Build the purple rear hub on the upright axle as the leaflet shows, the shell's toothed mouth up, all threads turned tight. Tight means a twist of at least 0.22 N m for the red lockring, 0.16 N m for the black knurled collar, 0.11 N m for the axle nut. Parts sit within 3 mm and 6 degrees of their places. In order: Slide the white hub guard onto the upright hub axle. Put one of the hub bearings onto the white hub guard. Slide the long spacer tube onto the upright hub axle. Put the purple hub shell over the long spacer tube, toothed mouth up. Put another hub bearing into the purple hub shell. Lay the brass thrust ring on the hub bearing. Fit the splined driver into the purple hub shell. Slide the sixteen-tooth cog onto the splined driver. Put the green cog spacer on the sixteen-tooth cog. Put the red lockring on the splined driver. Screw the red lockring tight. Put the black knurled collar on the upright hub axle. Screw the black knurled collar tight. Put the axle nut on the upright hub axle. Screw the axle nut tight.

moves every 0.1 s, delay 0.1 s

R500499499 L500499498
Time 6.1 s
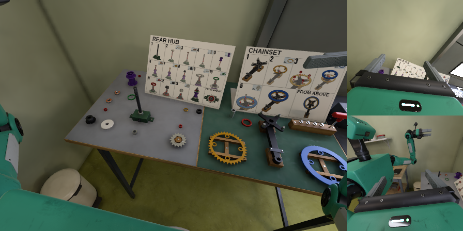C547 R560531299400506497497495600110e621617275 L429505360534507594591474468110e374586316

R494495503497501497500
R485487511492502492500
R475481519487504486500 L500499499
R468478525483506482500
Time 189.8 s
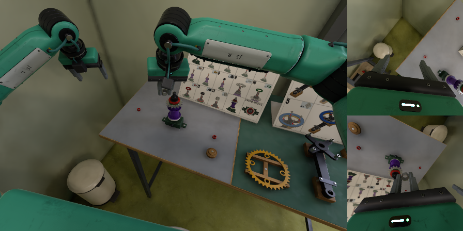C547 R493577355486596524402491483021e589539317 L421585384495594534599500515086e362571307

R502498509497483493500
R504524515494485493500
R505538521490488493500
R506538532489492493500
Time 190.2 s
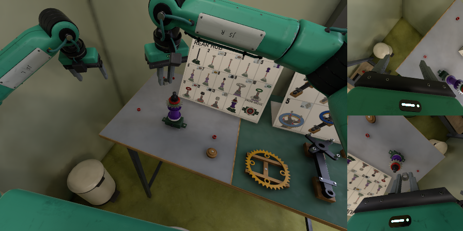C547 R494573360492599515409499460021e584537318 L421585384495594534599500515086e362571307

R506527540491495495500
R506515537495498497500
R504507528498499498500
R503501514500500499500
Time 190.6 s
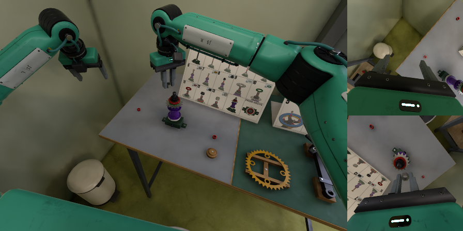C547 R496586374499600500412499452021e572543320 L421585384495594534599500515086e363571307

R502499504
hold
hold
R507500489
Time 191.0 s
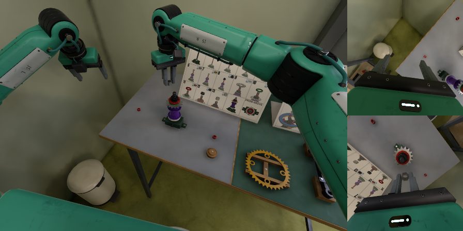C547 R497587379500600499412499452021e569543321 L421585384495594534599500515086e362571307

R512502479
R514504477
R511505481500500500500
R506503489
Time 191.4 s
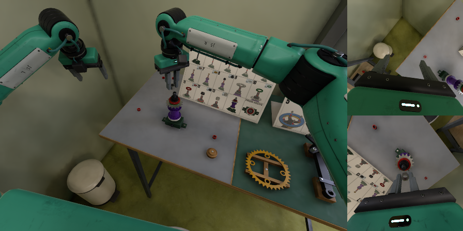C547 R500588373500600500412500452021e577544320 L421585384495594534599500515086e362571307

R502501495500500500500
R500499498
hold
R501499499
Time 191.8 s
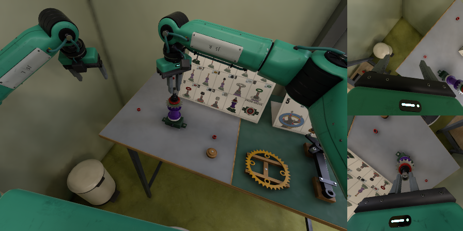C547 R502589370500600500412500452021e580545319 L421585384495594534599500515086e362571307

R501501499
R501504499
R501505498
R501505498
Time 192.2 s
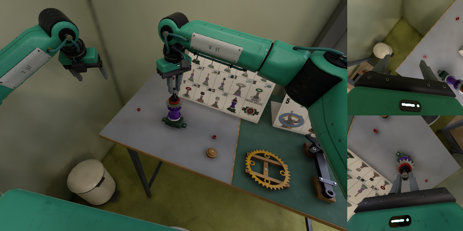C547 R501590370500600500412500452021e580545320 L421585384495594534599500515086e362571307

R501507499
R500507499
R500505499
R500505499
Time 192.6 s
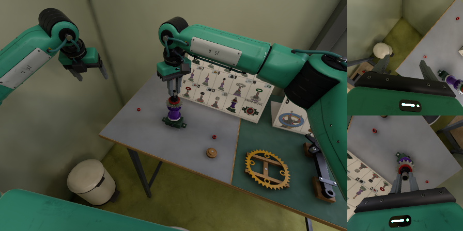C547 R502593370500600500412500452021e580547320 L421585384495594534599500515086e362571307

R500505499
R500505499
R500504499
hold
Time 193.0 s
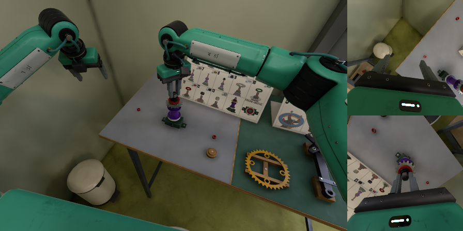C547 R501595370500600500412500452021e580548320 L421585384495594534599500515086e362571307

R500499499
hold
hold
hold
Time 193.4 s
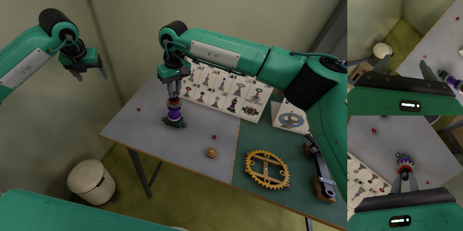C547 R502595370500600500412500452021e580548320 L421585384495594534599500515086e362571307

hold
hold
R500499500500503501500
R500500500500519501500
R500501500501537500500
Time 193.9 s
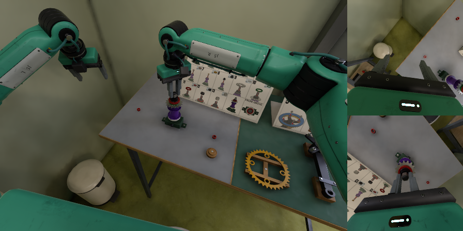C547 R502595370500600500410500456021e580548320 L421585384495594534599500515086e362571307

R500502500501546500500
R500502500501548500500
R500501500500548500500
R500501500500548500500
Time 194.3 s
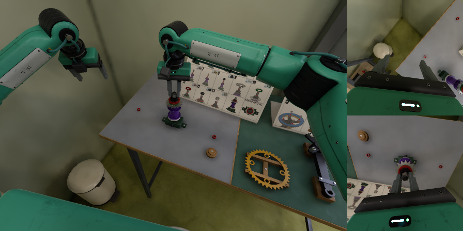C547 R502595370500600500402500520021e580547320 L421585384495594534599500515086e362571307

R500501499501548500500
R501501499501548500500
R501501499500549500500
R501501499500549500500
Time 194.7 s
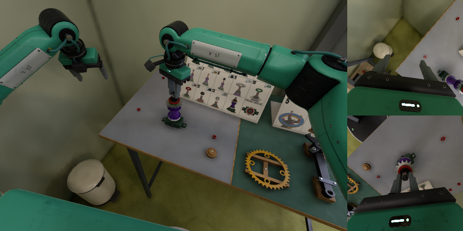C547 R502595370499600500438500578021e580547320 L421585384495594534599500515086e362571307

R501500499500548499500
R501501499500548499500
R501501499500548500500
R501501499500548500500
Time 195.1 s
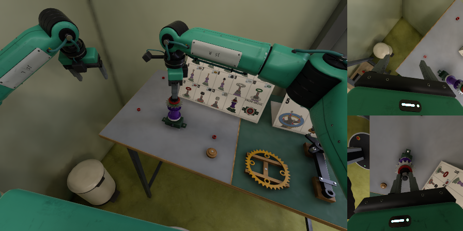C547 R502595370499600500504500600021e581546320 L421585384495594534599500515086e362571307

R501501499500548499500
R501500499500548499500
R500501499500548499500
R500501499501549500500
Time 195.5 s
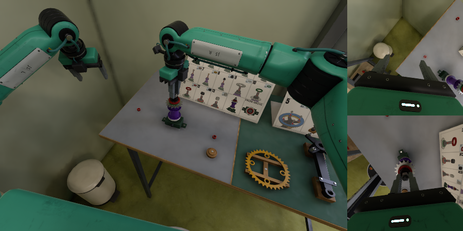C547 R502595370499600500567501574021e581545319 L421585384495594534599500515086e362571307

R500501499501548500500
R500501499500548500500
R500500499500548499500
R500501498500548499500
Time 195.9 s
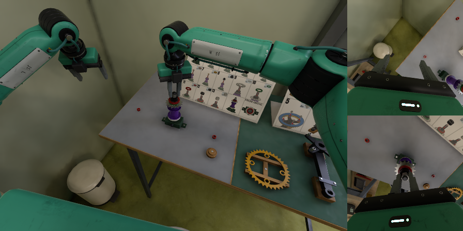C547 R501595370499600500599501514021e580544319 L421585384495594534599500515086e362571307

R500501498500548500500
R500501499500548500500
R500501499500548500500
R500501499500548500500
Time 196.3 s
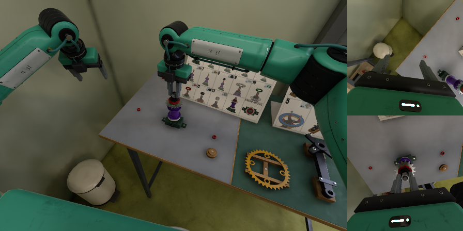C547 R501595370499600500585501447021e580542319 L421585384495594534599500515086e362571307

R500501499500548500500
R500501499500548500500
R500501499500549499500
R500501499500544499500
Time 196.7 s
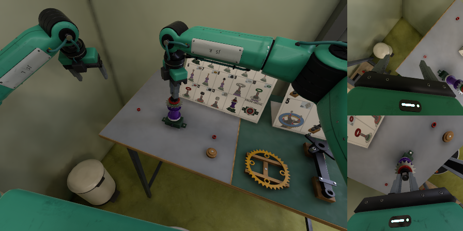C547 R501595370499600501530501405021e580541319 L421585384495594534599500515086e362571307

R500501499500527500500
hold
hold
R500500499500496500510
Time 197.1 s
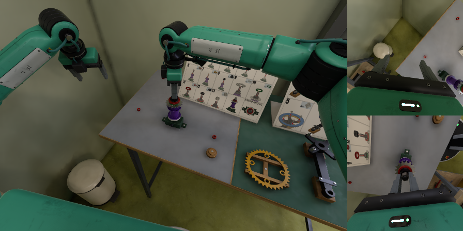C547 R502595370500600500498500400021e580539319 L421585384495594534599500515086e362571307

R500500499500476501508
R500500499500454501500
R502499499500443501500
R502498498500441500500
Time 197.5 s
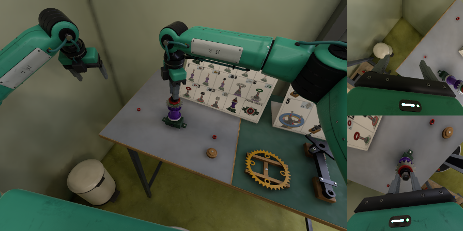C547 R501595370499600500542501409029e580540319 L421585384495594534599500515086e362571307

R501498498500441500500
R500499498500441501500
R501499499500441501500
R502499499500441500500
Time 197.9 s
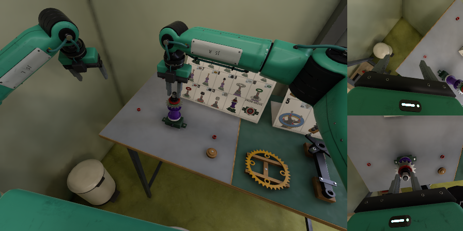C547 R501595370499600500596501473029e580543319 L421585384495594534599500515086e362571307

R501499499500441500500
R500499498500441501500
R501499498500440501500
R501499499500440501500
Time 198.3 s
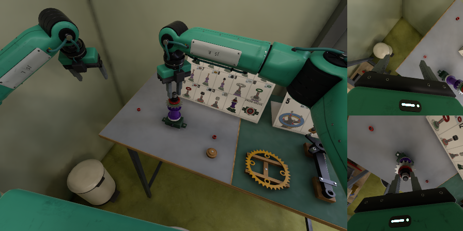C547 R501595370500600500583501556029e580545319 L421585384495594534599500515086e362571307

R501499499500440501500
R501499498500441501500
R501499498500441500500
R501499498500441500500
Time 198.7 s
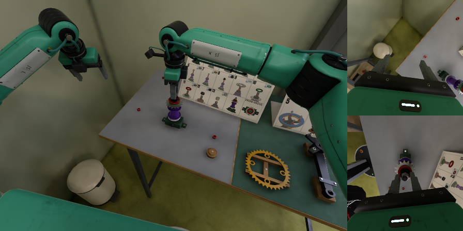C547 R502595370500600500510500600029e580546319 L421585384495594534599500515086e362571307

R501499499500441501500
R501500499500440501500
R501499499500440501500
R500499498500441500500
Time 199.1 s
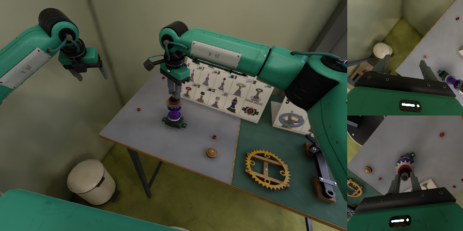C547 R502595370500600500430500571029e580547320 L421585384495594534599500515086e362571307

R501499498500441500500
R501499498499441501500
R501499499499441501500
R501499499500449500471
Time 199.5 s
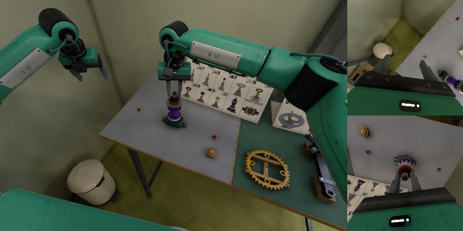C547 R502595370499600500400499492029e580548320 L421585384495594534599500515086e362571307

R501499499500489500500
R501499498500532500500
R501499498500555499500
R501499498501559499500
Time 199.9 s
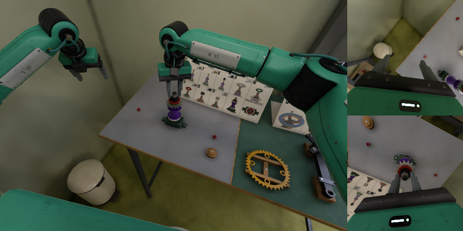C547 R502595370500600499400500495029e580548320 L421585384495594534599500515086e362571307

R501499499501559500500
R500499499501559500500
R500499499500559499500
R500499499500559499500
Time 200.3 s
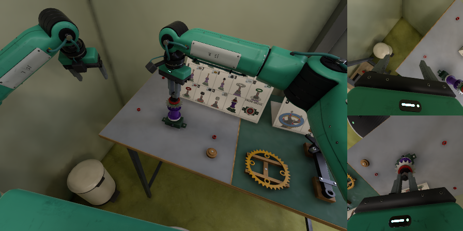C547 R502595370500600500432500573018e580548320 L421585384495594534599500515086e362571307

R500499499501559499500
R500499499501560499500
R500499499501559499500
R500499499500559499500
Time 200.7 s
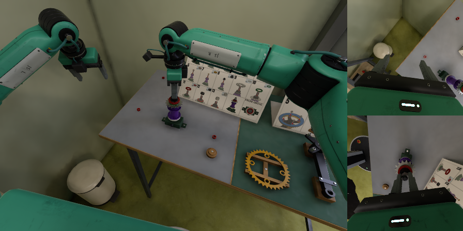C547 R502595370500600500513500599018e580547320 L421585384495594534599500515086e362571307

R500499499500559499500
R500499499501560499500
R500499499501559499500
R500499499501559499500
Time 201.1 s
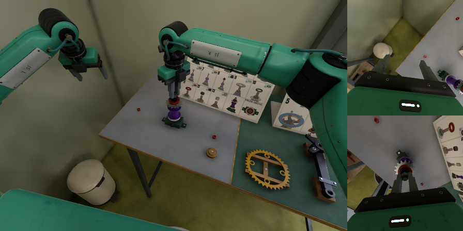C547 R502595370500600499584500554018e580545320 L421585384495594534599500515086e362571307

R500499499501559499500
R501499499501559499500
R501499499501560499500
R501499499501560499500
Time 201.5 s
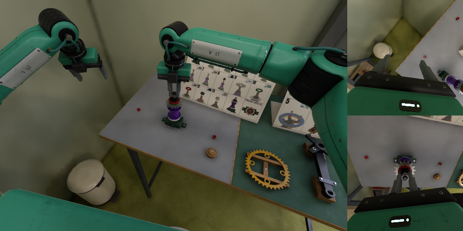C547 R502595370499600500596501471018e580544319 L421585384495594534599500515086e362571307

R501499499500559499500
R501499499500559499500
R501499499500559498500e494492500
R501499499500556498500
